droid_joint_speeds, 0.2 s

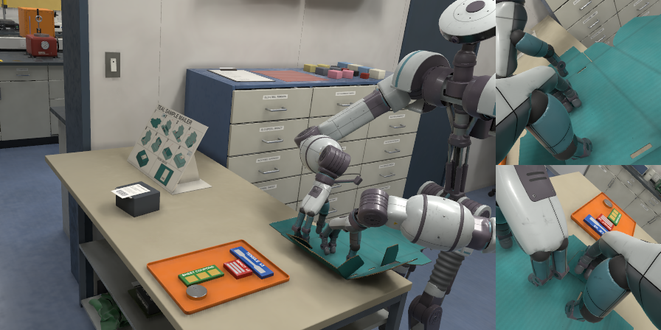R joints 54 31 -61 110 28 -82 48, 622 -9 49, -9 -3 -100, 96 25 -10, 55, tips 21 20 153, 30 96 155, 6 95 154. L joints 51 41 -52 99 83 -70 -52, 596 104 23, 0 -1 -100, 2 100 -1, 63, tips 21 -16 153, 30 -100 154, 6 -100 154. Torso joints 547. Base. Camera 1571 1039 759, -51 -79 -33, -85 51 9

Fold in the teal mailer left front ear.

[0.00, 0.22, 0.12, 0.19, 0.16, -0.03, -0.07, 0.54, 0.000, 0.000, 0.000, 0.001, 0.005, 0.003, 0.000, 0.000, 0.000, 0.00, 0.00, 0.00, 0.00, 0.00, 0.00, 0.00, 0.60, 0.000, 0.000, 0.000, 0.000, 0.000, 0.000, 0.000, 0.000, 0.000, 0.000, 0.000, 0.000, 0.00]
